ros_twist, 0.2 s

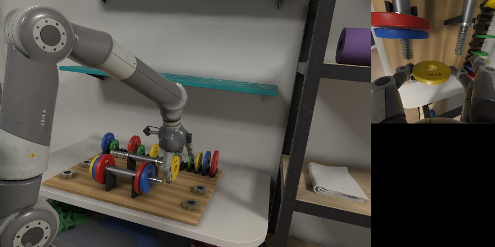R 548 -138 132, 34 3 -94, 94 6 34, 81, tips 0 -57 176, 30 95 176, 0 48 178, -30 95 177. Base. Camera -299 -486 522, 91 34 -24, 37 -92 9

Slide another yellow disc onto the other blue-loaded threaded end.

twist: {linear: {x: -0.155, y: -0.037, z: -0.111}, angular: {x: -0.04, y: 0.16, z: 0.01}}
gripper: {position: 0.067}
thumb: {thumb_x: 0.000, thumb_y: 0.000, thumb_z: 0.000}
index: {index_x: 0.000, index_y: 0.000, index_z: 0.000}
middle: {middle_x: 0.000, middle_y: 0.000, middle_z: 0.000}
ring: {ring_x: 0.000, ring_y: 0.000, ring_z: 0.000}
cmd_vel: {linear: {x: 0.000, y: 0.000}, angular: {z: 0.00}}
